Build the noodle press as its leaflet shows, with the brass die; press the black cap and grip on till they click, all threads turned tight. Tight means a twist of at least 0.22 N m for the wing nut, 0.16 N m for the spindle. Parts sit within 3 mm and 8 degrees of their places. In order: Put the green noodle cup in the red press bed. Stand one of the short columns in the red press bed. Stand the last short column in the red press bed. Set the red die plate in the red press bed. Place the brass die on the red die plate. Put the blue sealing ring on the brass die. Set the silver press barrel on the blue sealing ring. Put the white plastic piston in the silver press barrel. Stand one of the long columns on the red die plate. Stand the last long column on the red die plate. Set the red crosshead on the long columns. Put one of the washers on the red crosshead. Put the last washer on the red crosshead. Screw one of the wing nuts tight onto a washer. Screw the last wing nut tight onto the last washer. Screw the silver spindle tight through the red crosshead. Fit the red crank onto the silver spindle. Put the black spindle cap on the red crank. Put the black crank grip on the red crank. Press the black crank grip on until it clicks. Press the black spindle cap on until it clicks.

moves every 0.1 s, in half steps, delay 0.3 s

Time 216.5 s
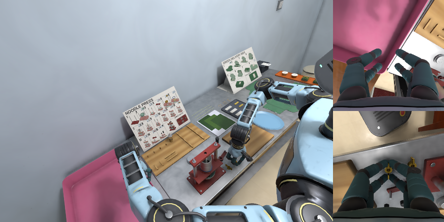C537 R563705383500600500409500459000t519494630i519507631m481507631r481493631e613628436 L444667342500600500549500587028t518522631i519478631m481477631r481523631e486600278

hold
R500498500
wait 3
R502486499
R501470497
R497436497
R491406495
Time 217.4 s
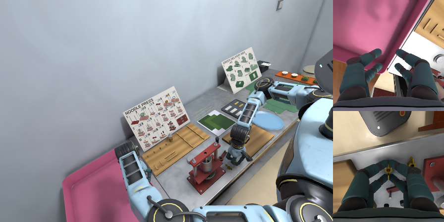C537 R562705383500600500409500459000t519494630i519507631m481506631r481493630e613628436 L445667342500600500549500587028t518522631i519478631m481477631r481523631e486600278

R481374491
R470356486500502500500
R462346481
R457346479500504500500
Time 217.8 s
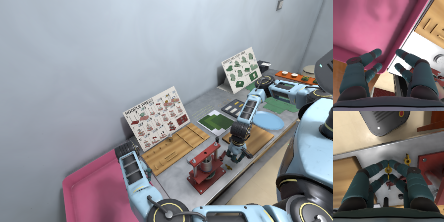C537 R561694382500600500409500459000t519494630i519507631m481506630r481493630e613622437 L445667342500600500549500587028t518522631i519478631m481477631r481523631e486600278

R454354478500504500500
R453370476500504500500
R461402479
R466430481500502500500
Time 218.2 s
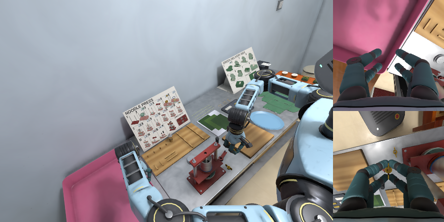C537 R555669380500600500408500461000t519494630i519507631m481506630r481493630e606612436 L444667342500600500549500587028t518522631i519478631m481477631r481523631e486600278

R464444482e464470480
R460446482500504500500e460470476
R460452482e465472478
R462464481499504503500e466476475
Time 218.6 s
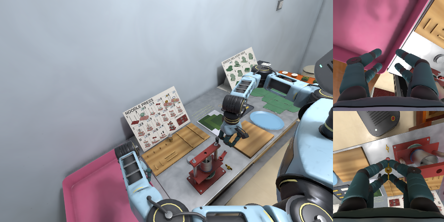C537 R548653376500600500407500462000t519494630i519507631m481506630r481493630e598605432 L444667342500600500549500587028t518522631i519478631m481477631r481523631e486600278

R448476474499504503500e457484468
R425482466499506503500
R396484452501508502500
R374486442501510502500
